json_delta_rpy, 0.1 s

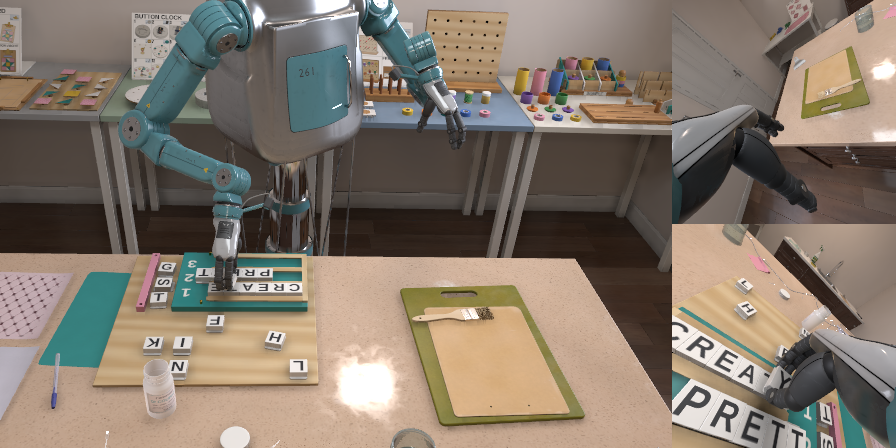R 286 -404 69, 1 0 -100, 65 -76 1, 32, tips 15 23 124, 21 69 125, 4 71 125. L 368 180 289, 0 0 -100, -100 0 0, 96, tips 15 12 123, 21 -106 124, 4 -106 125. Base. Camera 1262 -1027 960, -60 59 -54, 67 74 5

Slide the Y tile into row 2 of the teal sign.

{"right": {"position": {"x": -24.6, "y": -9.7, "z": -0.1}, "rotation": {"roll": 0.1, "pitch": 0.2, "yaw": 2.6}, "grip": 0.17, "thumb": {"thumb_x": 0.7, "thumb_y": -1.6, "thumb_z": 0.0}}}
